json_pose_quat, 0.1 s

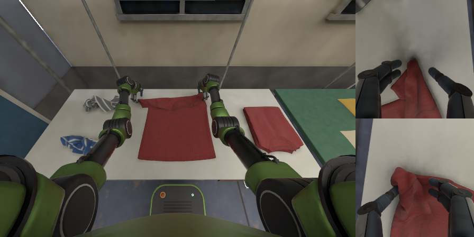R 817 -198 827, 9 -7 -99, -90 -43 -5, 57, tips 0 -38 146, 12 36 147, -12 36 147. L 804 322 816, 9 8 -99, 91 -42 5, 56, tips 0 37 146, 12 -35 146, -12 -36 147. Base. Head 0 55. Camera 108 1 1523, 57 0 -82, 0 -100 0
{"right": {"position": [0.817, -0.198, 0.827], "rotation": [0.005, 0.844, -0.533, 0.056], "gripper": 0.057, "thumb": [0.000, -0.038, 0.146], "index": [0.012, 0.036, 0.147], "middle": [-0.012, 0.036, 0.147]}, "left": {"position": [0.804, 0.322, 0.816], "rotation": [0.008, -0.840, -0.539, -0.058], "gripper": 0.056, "thumb": [0.000, 0.037, 0.146], "index": [0.012, -0.035, 0.146], "middle": [-0.012, -0.036, 0.147]}, "base": [0.000, 0.000, 0.000], "head": [0.000, 0.960]}

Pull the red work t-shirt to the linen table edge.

{"right": {"gripper": 0.055, "thumb": [0.000, -0.037, 0.146]}, "left": {"position": [0.804, 0.321, 0.817], "gripper": 0.055, "index": [0.012, -0.036, 0.146]}, "head": [-0.001, 0.957]}
